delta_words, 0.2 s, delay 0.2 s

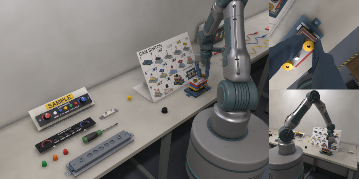R 419 863 1315, 13 99 -5, 91 -14 -39, 24. Base. Camera 956, 0 59 81, 100 0 0

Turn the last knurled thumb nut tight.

R left 8 near 8 cw 55 close 6 B500500500
